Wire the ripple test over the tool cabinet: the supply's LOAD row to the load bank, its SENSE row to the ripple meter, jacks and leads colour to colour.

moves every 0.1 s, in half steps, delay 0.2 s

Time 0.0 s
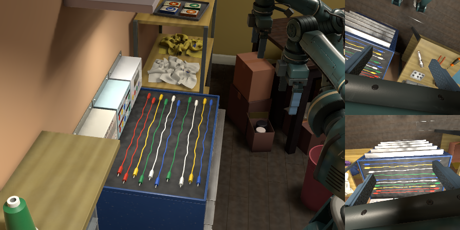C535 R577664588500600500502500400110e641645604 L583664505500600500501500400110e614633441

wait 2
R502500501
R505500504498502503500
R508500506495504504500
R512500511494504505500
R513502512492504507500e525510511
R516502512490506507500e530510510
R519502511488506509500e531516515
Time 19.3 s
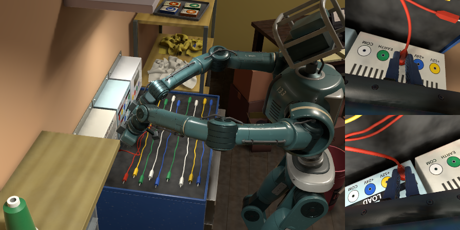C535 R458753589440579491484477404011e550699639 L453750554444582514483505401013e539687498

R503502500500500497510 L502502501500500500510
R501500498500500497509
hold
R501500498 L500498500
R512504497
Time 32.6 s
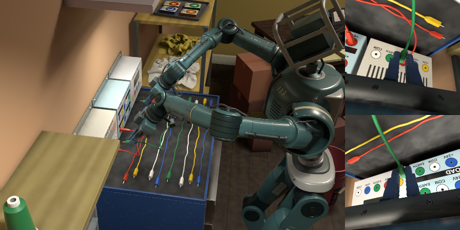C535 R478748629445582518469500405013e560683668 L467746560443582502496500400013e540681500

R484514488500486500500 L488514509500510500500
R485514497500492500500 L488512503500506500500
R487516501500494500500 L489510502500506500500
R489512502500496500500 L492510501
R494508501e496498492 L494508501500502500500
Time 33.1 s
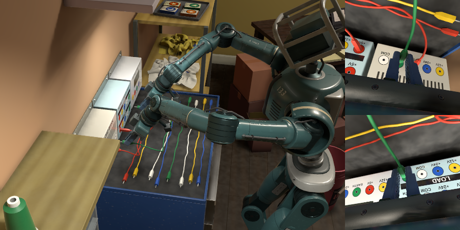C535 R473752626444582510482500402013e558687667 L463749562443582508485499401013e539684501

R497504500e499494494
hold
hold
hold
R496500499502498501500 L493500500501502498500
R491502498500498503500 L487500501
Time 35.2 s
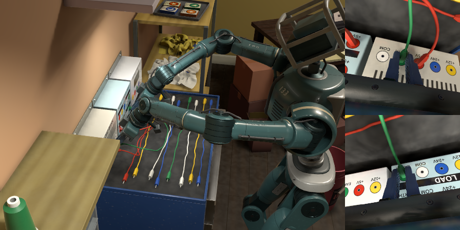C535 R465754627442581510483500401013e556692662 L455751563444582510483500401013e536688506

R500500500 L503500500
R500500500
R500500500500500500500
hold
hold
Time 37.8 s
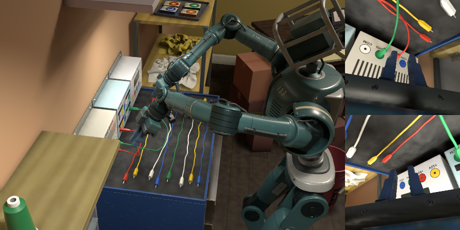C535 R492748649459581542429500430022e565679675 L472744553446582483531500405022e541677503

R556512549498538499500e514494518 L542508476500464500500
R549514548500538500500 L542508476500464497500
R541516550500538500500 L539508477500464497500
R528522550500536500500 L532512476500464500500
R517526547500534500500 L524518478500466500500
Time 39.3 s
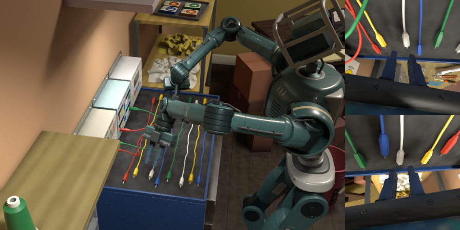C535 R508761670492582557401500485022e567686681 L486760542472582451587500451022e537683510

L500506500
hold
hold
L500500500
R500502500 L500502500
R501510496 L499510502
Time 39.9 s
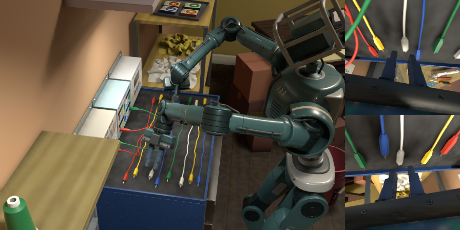C535 R508761670491582557401500485022e567686681 L487761542474582450589500454022e536684511

R500520493 L497520500498502499500
R499526494 L497524500
R498524499 L499524502
R500520500e496520502 L500520500
R500516500e498518503 L500516500
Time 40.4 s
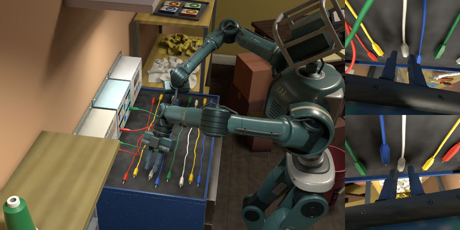C535 R508766669492582557401500485022e565689680 L486766542474582449588500453022e535687512

R500510500e497512500 L500510500
R500506500e499508502 L500506500
hold
R500500500
hold
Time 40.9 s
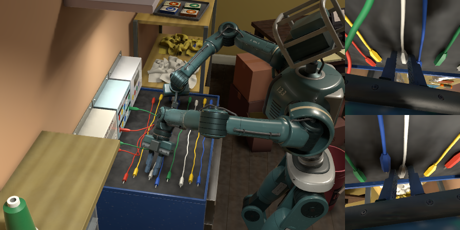C535 R508768669492582557401500485022e565692681 L486769542473582449588500453022e535688513

R500500500500500500478 L500500500500500500478
hold
hold
hold
R500500500
R500498497 L499498502
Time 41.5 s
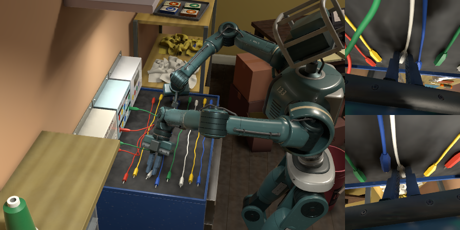C535 R508768669492582557401500485013e565692681 L486769542473582449588500453013e535688513

R500496497500498500500 L500492503
R500492497502496501500 L504484505
R501486498502494501500 L506472505
R501478498500490500500 L506460505
R498472496500486500500 L508452503
R494470491501484498500 L507450500500502500500
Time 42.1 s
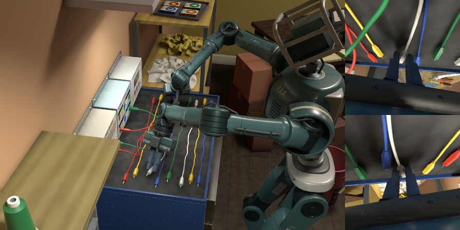C535 R508765668488582557402500480013e566690682 L487763544473582450588500453013e536685512

R487468488501482498500 L506450499500504500500
R477466483500478500500 L504450501e512468494
R473464483500476500500 L503448502500504500500e514468495
R470464483500474500500 L505448504498508499500e513472492
R471466479500474500500 L503450502498512499500e514474488
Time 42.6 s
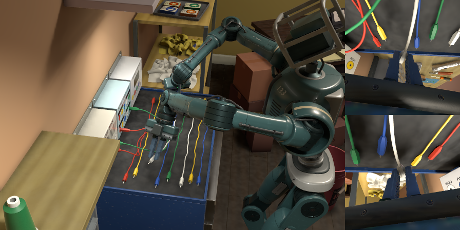C535 R504756665478582554408500462013e568685682 L488749544472582450587500451013e539677510

R470470473500474500500 L502450504500516500500e515472486
R469478468500476500500 L501450506500518500500
R470486460500476500500 L500450507500522500500
R473492455500474500500e488492479 L495460511500524500500
R472494454500474500500 L487470518500526500500
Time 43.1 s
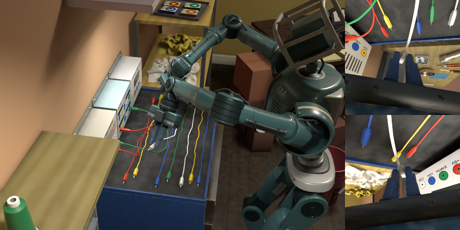C535 R496749657466582547419500441013e567682679 L489735545465582455578499438013e543670506

R472494454500474500500 L478482526500530500500
R473496455500474500500 L470494535500534500500
R473496453500476500500 L464502538500536500500
R473496453500476500500 L464504538502536501500
R474498451498474499500 L464506538502536501500
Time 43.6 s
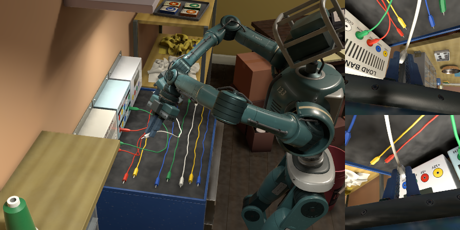C535 R488748645456581537436500424013e563682674 L483731553453582467557499418013e543670506

R474496454500474500500 L466506537500536500500
R476498455500476500500e488502479 L468510536500536500500
R478502456500478500500e489500477 L472518534500534500500
R482504457500480500500 L477526528500532500500
R482504457500480500500 L481530526502532501500
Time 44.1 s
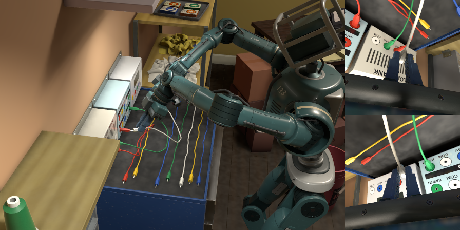C535 R481747632448582526455500411013e560683668 L474734563445582484527499404013e541674507

R483506455500478500500 L483534523502530501500
R483506455500480500500 L483536523500530500500
R482506460500480500500 L483534523500530500500
R483508463500482500500 L485532521500528500500
R484510471500484500500 L485528514500522500500
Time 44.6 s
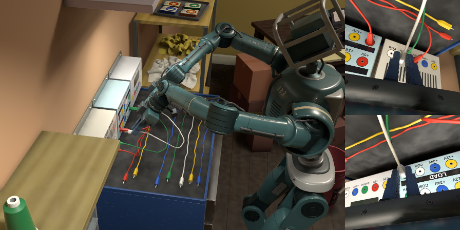C535 R476749620444582516473500404013e557686663 L469743569443582501497500400013e539680506

R485512484500490500500 L486522509500514500500
R488514493498494499500 L488518506500508500500e496508505
R488514499500494500500 L488516506500506500500e497504508
R489512502 L490512503500506500500
R492510501500498500500 L493508500
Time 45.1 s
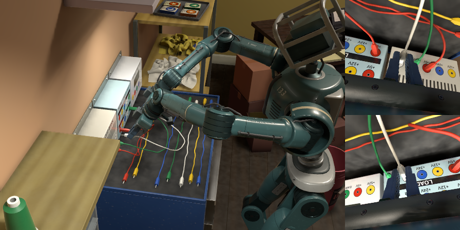C535 R473752616443582510482500402013e555689661 L465749572444582509484500401013e537684507

R494506501 L496506499
hold
hold
hold
hold
hold
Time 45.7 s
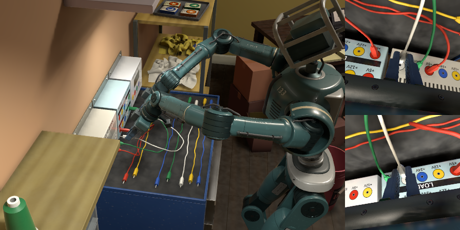C535 R471753616443582510483500401013e555691660 L464750572444582509483499401013e537685507

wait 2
R492500504500500503500 L494500498
R484502505501500506500 L488500499503500500500
R483502503e497500490 L487502501
R484500501 L487500501
R484498501 L486498502
R487500501 L486500505
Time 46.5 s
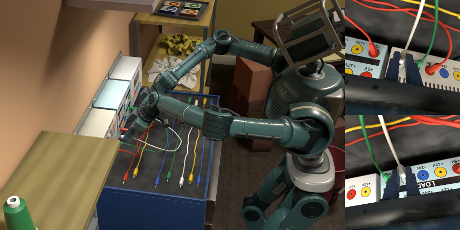C535 R468753617441580510483500401013e555691659 L461750572444582510483501401013e536686508

R485500504 L485502504
R481500506 L480500503
R476502509500502503500 L475500504500502503500
R475502511501502506500 L470502503501500506500
R471504513502502507500 L466502502501500508500
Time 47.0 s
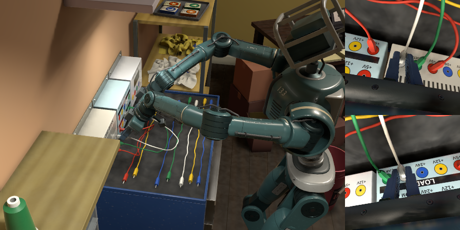C535 R464753617441580510483500401013e554693656 L458750572445583510482500402013e535688511

R468504516 L462502502501500508500
R465504517 L466502502
R468504516 L469502502
R479502512501500506500 L479500502501500506500
R490502507500500503500 L492500501500500503500
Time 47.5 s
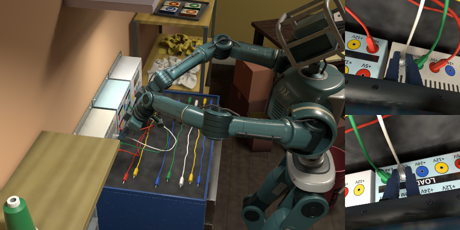C535 R463753617441580510483500401013e553695655 L457751573444582510483500402013e535689512

R495502504 L497500500500500500500
R498502503 L500500500
R498502503
R498500503500500500500 L499500502
hold
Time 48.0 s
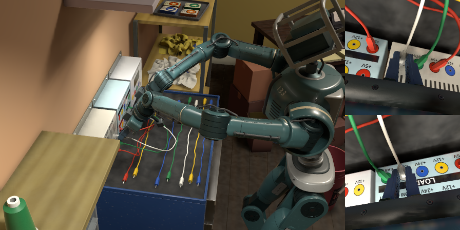C535 R463753617441580510483500401013e553694657 L457750573444582510483500402013e535688511

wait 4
L500500503
hold
hold
R495502504 L498500503
R492502504500502500510 L495500504500500500510
R492502504500502500509 L495500504500500500509
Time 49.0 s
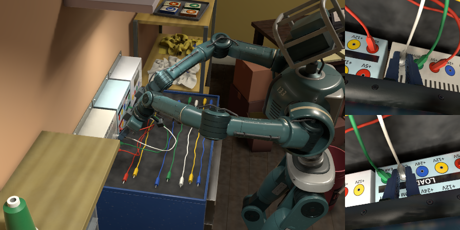C535 R463753617441580510484500401013e554694656 L457750573444582510483500401013e535688511

R493502502
L498500499
R502498497
R507496498500502500500e501488498 L503498500
R513490499500504500500 L507496498500496500500
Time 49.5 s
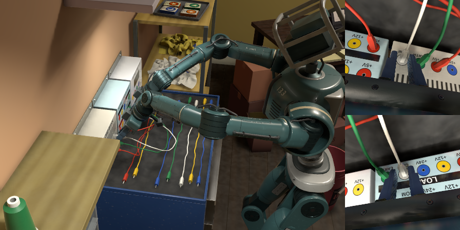C535 R462753618441580510483500401022e553694656 L456750573444582510483500402022e535688512

R521482498500506500500 L511490495500492500500
R527478500500510500500 L515484496500490500500
R532480511500518500500 L517482497500490500500
R534484528500524500500 L516484495500488500500
R536488546500530500500 L518486489500484500500
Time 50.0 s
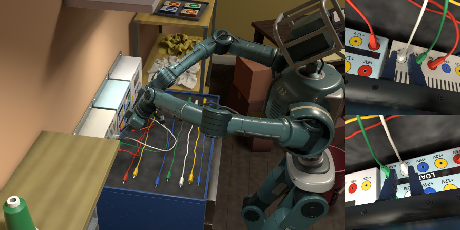C535 R468749618442580515474500403022e555689658 L459747572443582506489500401022e536685511

R536492559500534500500e514480525 L519488484500480500500
R536496566500538500500e514482525 L521490475500474500500
R536498569500538500500e512486524 L522492467500466500500
R535500570500538497500e514490525 L521496461500464500500
R535504570500538497500 L521500461500464500500
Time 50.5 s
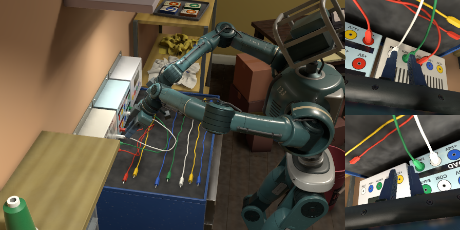C535 R478747634450580533445500417022e558684665 L465744567443582494511500401022e537681510

R534506569500538500500 L518502461500462500500
R532506571500538500500 L517506460500462500500
R531508570498538499500 L515508459500464500500
R530510567498538499500e510500520 L515508459500464500500
R527514565500538500500e507502515 L512512459498462499500
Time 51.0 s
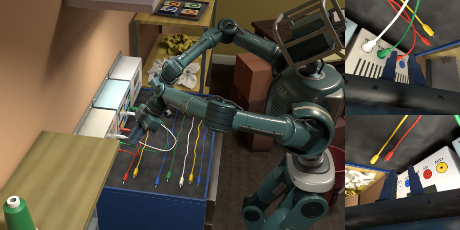C535 R487749653466581547419500441022e562684672 L470745556448582475545501411022e538679509

R523518564500538500500e503510512 L508514462498462499500
R516528559498538499500e500518507 L504518468500466500500
R512532551500536500500 L502522474500468500500
R507532535500528500500 L499524482500472500500
R505534521500522500500 L497524490500478500500
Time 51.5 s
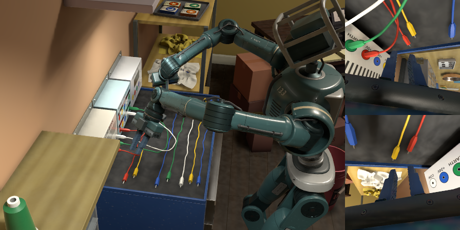C535 R493755669485582555404500473022e562687675 L472749546460582459572500430022e537681511

R503528510500514500500 L501524496500482500500
R500520503500508500500 L501524498500484500500
R500510500 L500524500500486500500
L500524500500486500500
L502524501500486500500
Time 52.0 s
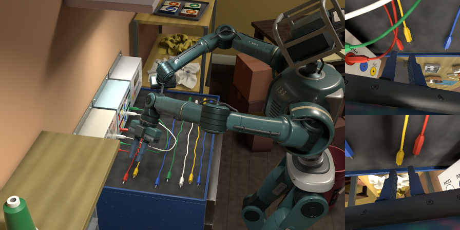C535 R494761672492582557401500486022e561692674 L472756545468582453583500444022e535686516

L500522500500486500500
L500518500500490500500
L500512500500494500500
L500506500
hold
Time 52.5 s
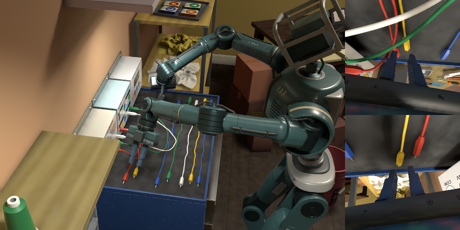C535 R494761672492582557401500485022e561692674 L472761545473582449588500453022e534690520

hold
hold
R500510500 L500510497
R501520498 L501520496498498499500
R501526498 L501528496
R500524500 L498526499
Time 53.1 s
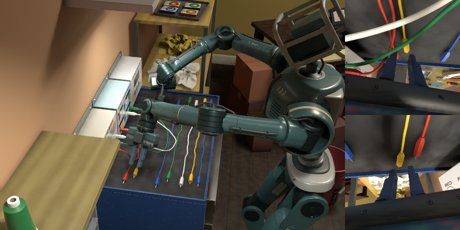C535 R494763672492582557401500485022e560693674 L472763544474582449589500454022e533692520

R500520500 L499520502
R498516499 L499516502
R500510500 L500510500
R500506500
L500502500
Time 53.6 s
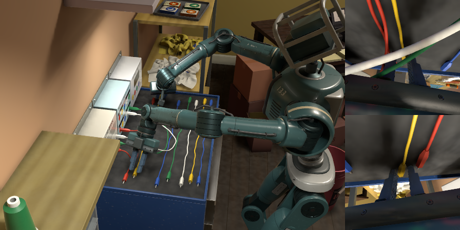C535 R494768672492582557401500485022e560696673 L472769544474582449589500454022e533695521

L500502500
hold
R500500500500500500478 L500500500500500500478
hold
hold
hold
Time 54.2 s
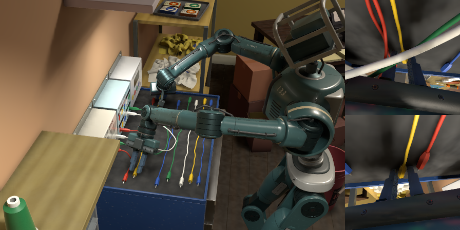C535 R494768672492582557401500485014e560696673 L472769545474582449589500454014e533695521

hold
R498498499 L500500500
R500496497 L500498503
R500492497500498500500 L500494503500502500500
R501484496500494500500 L502490501500506500500
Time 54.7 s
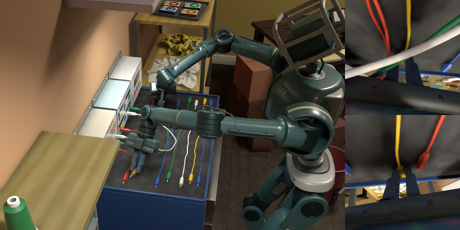C535 R494768672492582557401500485013e559696673 L472769545474582449589500454013e533695521

R499474492500490500500e505476504 L502486501500510500500e503482492
R497466483500486500500 L500482503500514500500e505476489
R490462470500480500500 L500478503500516500500
R485460457498476499500 L500474500500518500500
R480460446498472499500 L497470500500524500500
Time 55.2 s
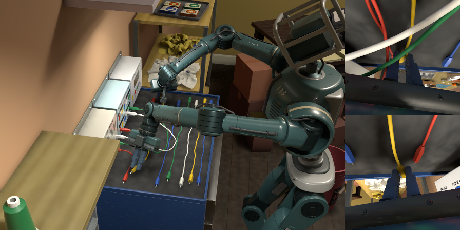C535 R493761668485582556403500474013e561691674 L472765545469582452584500445013e534690519

R478462439500470500500 L494466498500528500500
R479466435500468500500 L492462497500534500500
R479470435500468500500e493478475 L492462497501538498500
R479478430500468500500 L492462497500538500500
R482486427500468500500 L491462496500538500500
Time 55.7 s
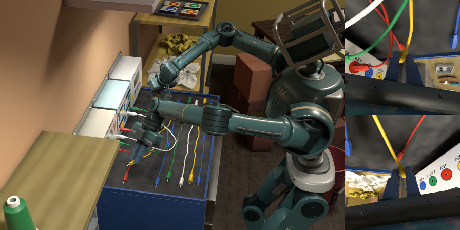C535 R487751652471582549414500448013e560685669 L471755545456582463565500424013e537683509

R484490424500470500500 L490466493500538500500
R485494422500470500500 L489468487500538500500
R484494421500468500500e488496466 L489474477500538500500
R484494421500468500500e489494465 L487482471500538500500
R482494423500468500500 L486488468500538500500
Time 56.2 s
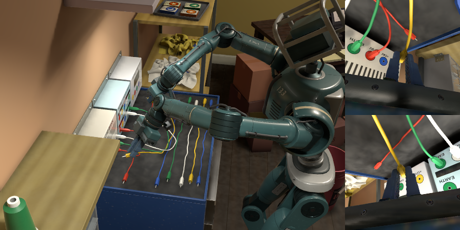C535 R482748631457582538433500425013e557684661 L468746542446582481533500406013e542679496

R481496424500468500500 L484494468500538500500
R480500429500470500500 L479502475500536500500
R478504429500470500500 L476508482500536500500
R474508434500468500500e490512466 L475512489500530500500
R473508438500468500500e492510467 L479512492500522500500
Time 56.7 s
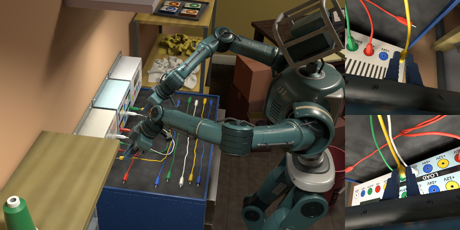C535 R477748611448582525458501409013e554686651 L463745535443582500499500400013e547682484

R475510447500472500500 L484514498500516500500
R476514458498478499500 L487514501500510500500
R479518475498484499500 L489512502500506500500
R481518489500490500500 L490510503500504500500
R485514497 L493508502500504500500
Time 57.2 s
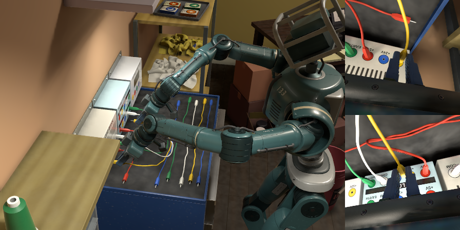C535 R470751598444582512480500402013e552691644 L459749534443582508485500401013e547686483

R490510500499498502500 L496506502
R496506502 L497504500500502500500
hold
hold
hold
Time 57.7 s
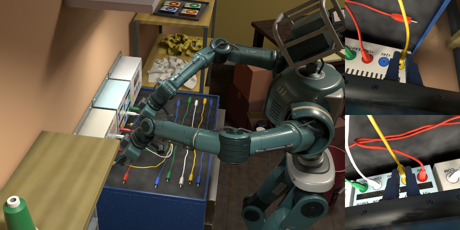C535 R468753598443582510483500402013e551693643 L458750534443582510483500401013e546687484

hold
R489500502502500504500 L497498500
R479502502502498507500 L494498498
R480502500 L488500499
R484502501 L487502501
R486500502 L488500503
R486500502 L486498502
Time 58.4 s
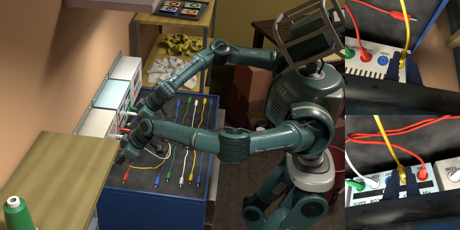C535 R465754598441580510483500401013e551695641 L456750534444582510483500401013e545687485

R483500503 L483498503
R479502505 L479500505
R477502508500500503500 L476500505500500503500
R475502511501502506500 L475502504501500506500
R468504514 L471502506502500507500
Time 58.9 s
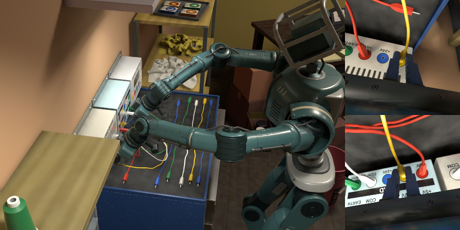C535 R461754599441580510483500401013e551697638 L452750535444582509483500401013e543689488

R464504516502502507500 L468502506502500507500
R465504517 L471502506
R468504514 L472502504
R478504509499500504500 L483500503500500503500e502490501
R489502505499500502500 L494500501500500500500
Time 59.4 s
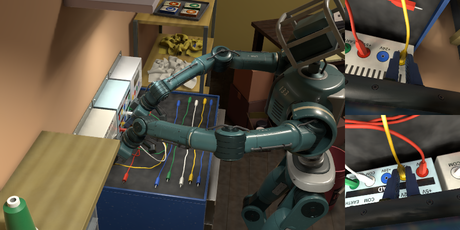C535 R460754599441580511483501401013e551699636 L451750535443581510483500401013e542690490

R493502502 L500500500500500500500
R496502502500500503500 L503500500500500500500
R496502502 L503500500
hold
hold
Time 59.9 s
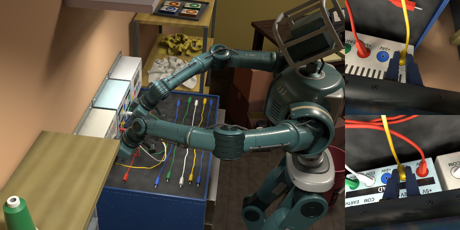C535 R460753599441580510483500401013e550697638 L451750535443582510483500401013e543688489

R493502502 L499500502
R490502503500500500510 L496500502501500498510
R490502503500500500509
hold
hold
L501498498
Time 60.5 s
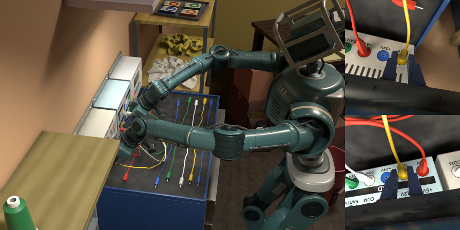C535 R459754599441580510483500401022e550698637 L450750535444582510483501401023e542688489

R507494498500502500500 L504496498500498500500
R514488498500504500500e502480507 L507492498500496500500
R526478502500508500500e505466514 L514488498499492502500
R537474507500512500500e505468524 L521484495499490502500
R544478525500520500500e506468532 L524482495498488499500
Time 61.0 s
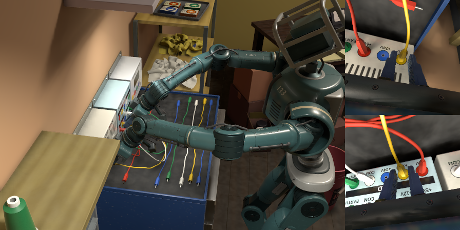C535 R461752599441580512481500402022e551694639 L451749535443582509485500401023e543687488

R548484543500526500500e509466539 L525482496500486497500
R552492561500532500500e511470545 L532486496500480500500
R554496569498536499500e514474548 L542490496500472500500
R557496574498536499500e514474548 L550494497500466500500
R558498573500536500500 L551496498500464500500
